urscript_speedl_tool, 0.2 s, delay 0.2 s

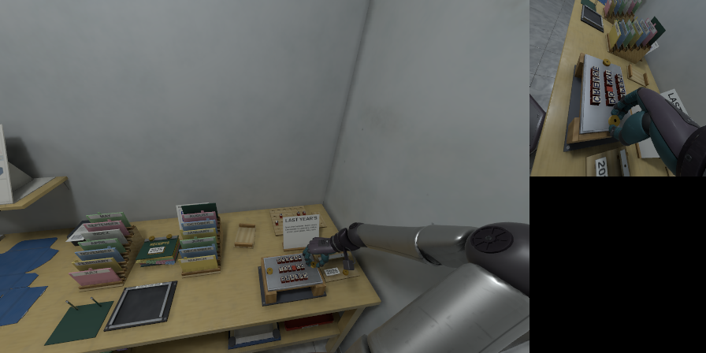R 197 675 409, -3 100 -2, -93 -2 37, 17, tips 15 31 124, 23 63 126, 6 63 125, -10 43 56, -22 42 51. Base. Camera 786, 0 54 84, 100 0 0

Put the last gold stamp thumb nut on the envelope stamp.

speedl(in_tool([0.007, -0.002, -0.001, -0.02, 0.00, 1.99]), a=5)
rq_move(250)
set_thumb([0.000, 0.000, 0.000])
set_index([0.000, 0.000, 0.000])
set_middle([0.000, 0.000, 0.000])
set_ring([0.000, 0.000, 0.000])
set_little([0.000, 0.000, 0.000])
set_base([0.000, 0.000, 0.00])
